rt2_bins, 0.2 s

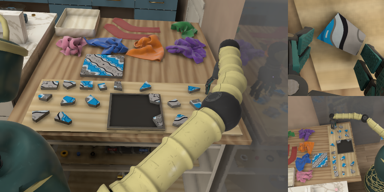R 1012 -130 854, 1 0 -100, -29 96 0, 78. Base. Camera -63 -492 1615, 64 47 -60, 63 -77 6

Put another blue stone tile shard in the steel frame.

0 127 128 127 128 128 128 124 128 128 128
